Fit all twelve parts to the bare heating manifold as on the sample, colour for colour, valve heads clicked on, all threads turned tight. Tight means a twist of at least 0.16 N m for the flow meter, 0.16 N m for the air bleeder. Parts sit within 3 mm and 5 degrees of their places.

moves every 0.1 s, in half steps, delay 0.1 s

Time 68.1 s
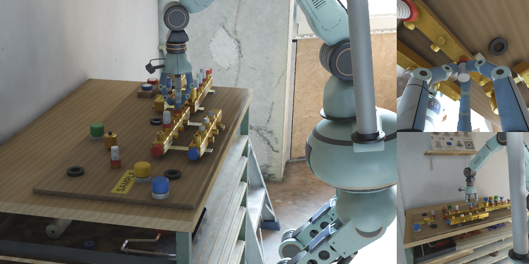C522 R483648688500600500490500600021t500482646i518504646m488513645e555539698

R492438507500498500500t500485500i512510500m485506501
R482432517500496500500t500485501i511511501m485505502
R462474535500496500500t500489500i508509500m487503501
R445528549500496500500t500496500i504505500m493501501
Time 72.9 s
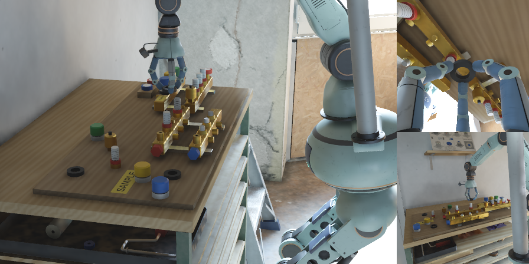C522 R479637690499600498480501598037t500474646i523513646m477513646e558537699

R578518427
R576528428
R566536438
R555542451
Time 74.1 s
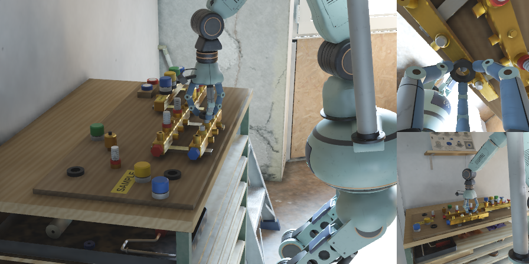C522 R505650668499600499480501598037t500474646i523513646m477513646e567533694

R498510501499500498500
R500510500
R500512500499500498500
R500512500
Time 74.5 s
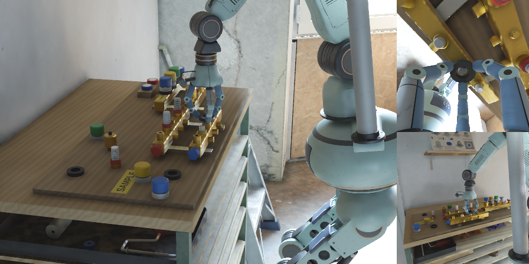C522 R504652668500600498480502598037t500474646i523513646m477513646e566533693

R498510501i489492496m511492495
R498510501
R500512500
R500512500
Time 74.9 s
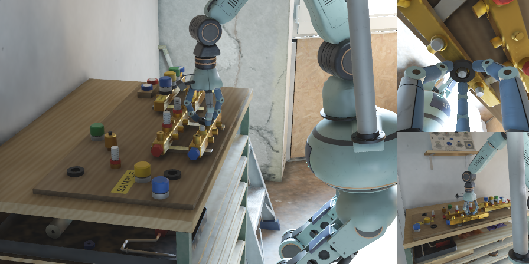C522 R504655668500600498480502598037t500474646i523513646m477513646e564534693

R500510500
R500508500
R500506500
Rt500508497i491494496m509494496
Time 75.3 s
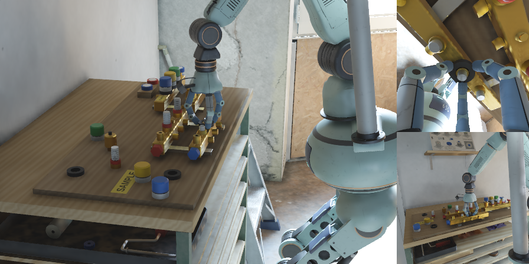C522 R504656668500600498480502598037t500474646i523513646m477513646e563535693

Rt500503499i497498499m504498499
Rt500499500i501500500m499500500
Rt500497500i503501500m497501500
Rt500495500i504502500m496502500
Rt500494500i505503500m495503500
Rt500496500m494504500
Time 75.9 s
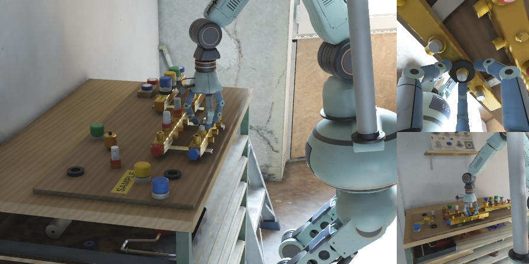C522 R504657668500600498480502598043t500470646i526514646m475514646e563535693

Rm494504501
Rm496504501
Rm497503501
hold
hold
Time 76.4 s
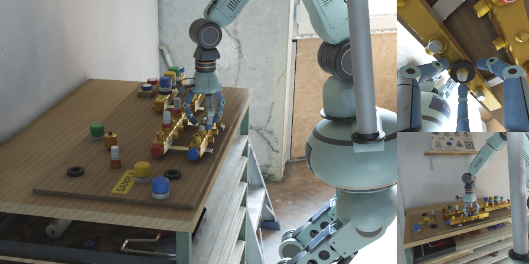C522 R504656668500600498480502598052t500466646i530516646m470518646e563535692

R500502500500498500500
hold
R500500500500496500500m498501501
R500498500t500503500i497499500m502499501
R501482502498498501500m503498500
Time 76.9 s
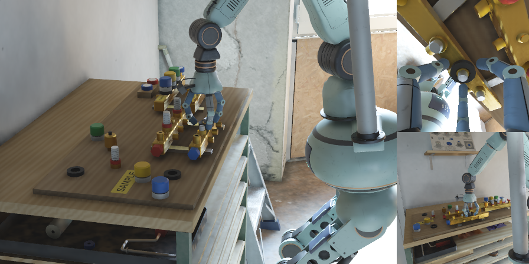C522 R504656668501600498478502597053t500466646i530517646m470518646e563535692

R498460501498496501500t500500501i500501500m501499500
R485436497500484500500t500503499i496498499m505497498
R467424491500472500500t500501500i499499500m502499500
R440436483500464500500t500504499i495497499m505497499
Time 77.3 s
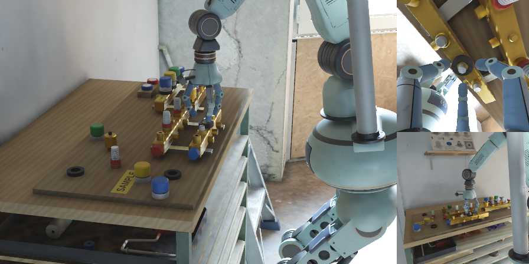C522 R503648668500600498472502596048t500468647i527516646m472516646e567533694

R417456478500462500500t500508498i491495497m509495497
R406480475500462500500t500499501i501501501m500500501
R403494474501464502500t500497501
R400504473501464502500i505503502
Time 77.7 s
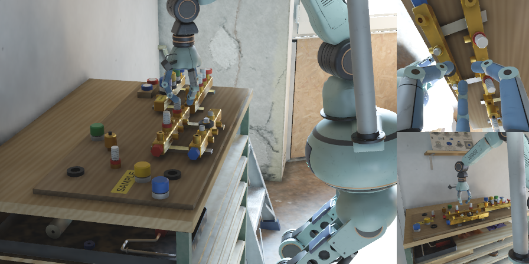C522 R487638663501600498447502585034t500474645i521512645m478513645e559537691

R400510473501462502500
R400514473499462503500
R402516472499464503500
R403522474499464503500
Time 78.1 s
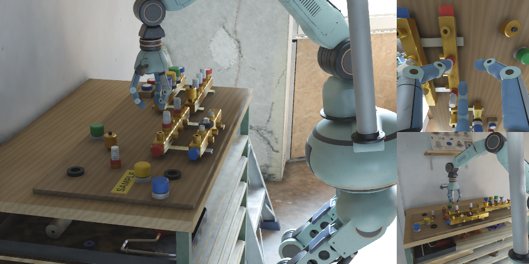C522 R465639657501600498425502566044t500470647i526515647m474515647e543549685

R406526475499464503500
R414534477499462503500
R427538481500464504500
R454536487500464504500
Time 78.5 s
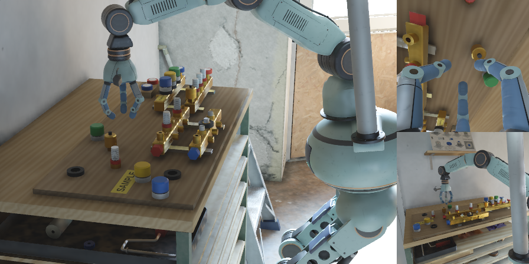C522 R445645652501600498410501543044t500470647i526515647m474515647e527570679

R477532492501466502500
R491518496501478502500
R497506499
hold
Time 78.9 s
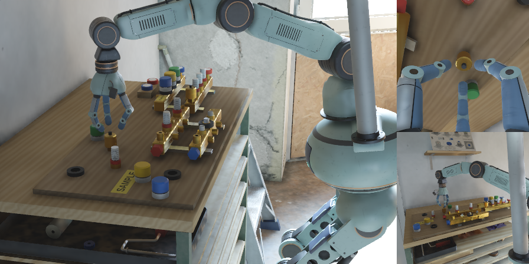C522 R439652649500600499402500521044t500470647i526515647m474515647e521582676

hold
R497516499
R496532497500502500500
R499538498
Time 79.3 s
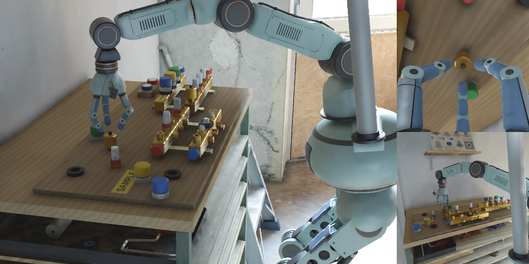C522 R438653650499600499402499520044t500470647i526515647m474515647e521582677

R500536500
R500524500
R500512500
hold
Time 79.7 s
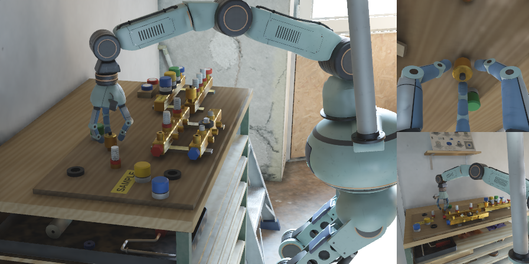C522 R438660649499600499402500521044t500470647i526515647m474515647e520584676

hold
hold
Rt500511500i491494500m505497500
hold
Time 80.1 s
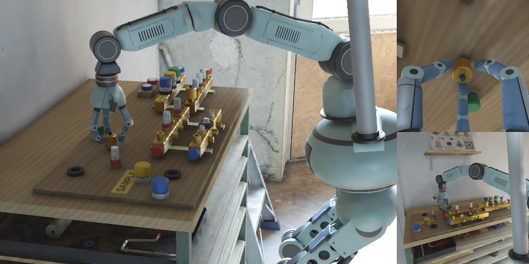C522 R438660649499600499402499521043t500470647i526515647m474515647e520584676

Rt500505500i495497500m505497500
Rt500498500i500500499m505497500
Rt500503499i497498499m502499499
Rt500511496i489493495m509495496
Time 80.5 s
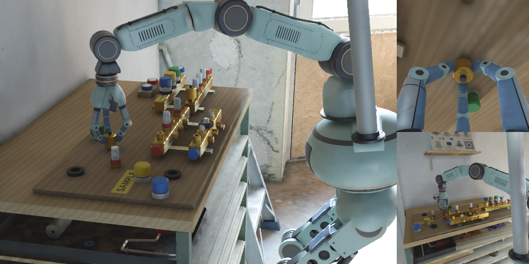C522 R438660649499600499402499521032t500476647i521512647m480512647e520584676

Rt500516494i482490492m514492493
Rm515491492
R505492504500496500500i483489491
R511476512500488500500i484489492
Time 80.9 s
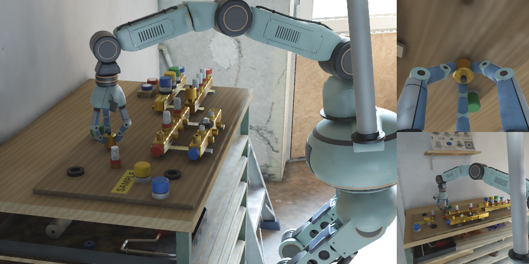C522 R438660649499600499402499521028t500479647i519512647m480511646e520584676

R526460529500476500500
R547452552500468500500
R560448567500464500500t500515493i482487490m517491491
R566448573500464500500t500516493i480486489m519490490
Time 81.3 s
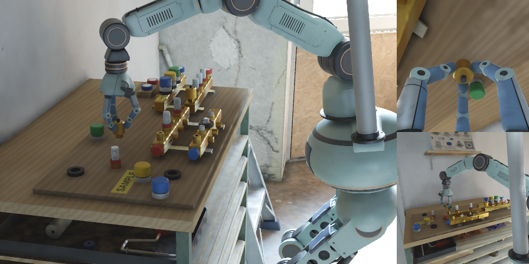C522 R446652658499600499400499502028t500479647i519512647m480511646e526571681

R566450573500464500500t500518491i478485487m521488488
R567450575502462499500m520488489
R569450574502462499500
R569452574502464499500
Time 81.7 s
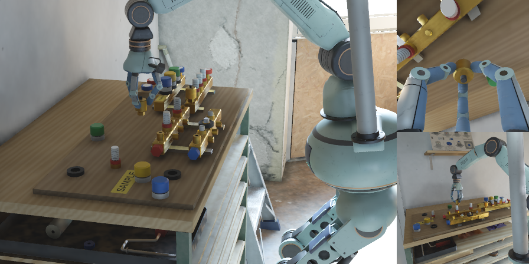C522 R460641674498600499403498474028t500479646i519511647m481511646e539552690

R568454577501464497500
R568458577501464497500
R568474577502464499500
R570494580502462499500
